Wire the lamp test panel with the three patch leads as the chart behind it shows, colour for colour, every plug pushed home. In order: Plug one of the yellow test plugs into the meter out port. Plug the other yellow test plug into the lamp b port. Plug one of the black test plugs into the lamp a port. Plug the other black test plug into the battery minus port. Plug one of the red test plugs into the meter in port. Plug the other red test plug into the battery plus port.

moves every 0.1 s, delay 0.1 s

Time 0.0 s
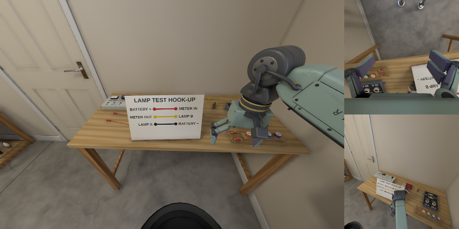C540 R549575307500600500402500518120e583542228 E510540

hold
B503499500
B511495500
B522491500
B533486500
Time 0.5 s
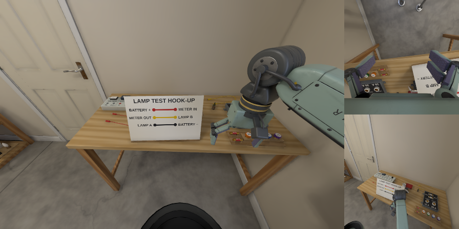C539 R549575307500600500402500518120e583542227 E510540

B543481499
B550478499
B556476500
B562474500
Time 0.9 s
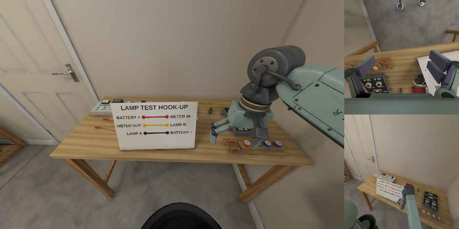C540 R549575307500600500402500518120e582542225 E510540

B564473500
B563473499
B561473499
B557475499
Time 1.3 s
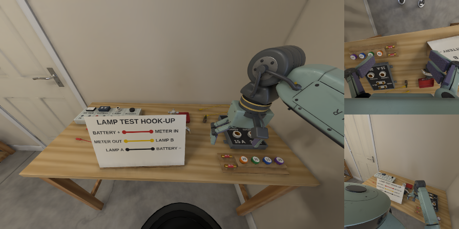C540 R549575307500600500402500518120e582542225 E510540

B551478500
B542482500
B533486500
B522490500
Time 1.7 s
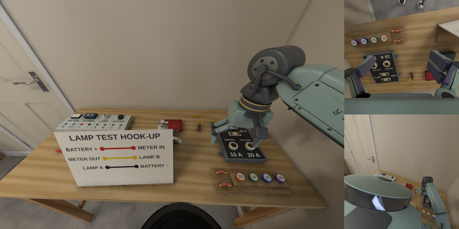C540 R549576307500600500402500518120e582542226 E510540

B512495500
hold
hold
hold
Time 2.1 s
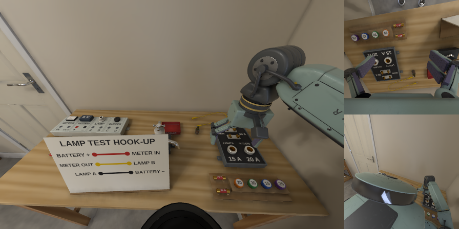C540 R549575307500600500402500518120e584542228 E510540

hold
hold
hold
R500500501500501500460
R503498508501504503460
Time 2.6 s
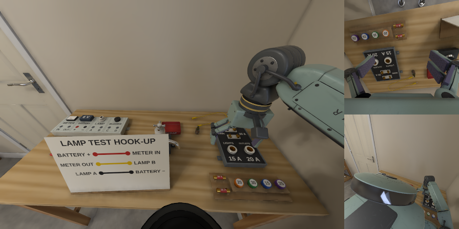C540 R549575307500600500402500518120e584542228 E510540

R506497517503509505460
R510505529505516507460
R511514538506521508460e504505511
R511519543506524507460e503503515
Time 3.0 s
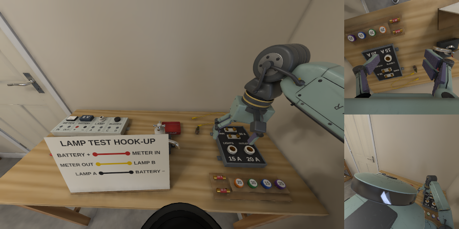C540 R552576313494600504405493530099e584543230 E510540

R508520545504525505460e502499519
R505519545502526502465e501497527
R503517544499526500500e502502538
R500514541497526499500e500502543
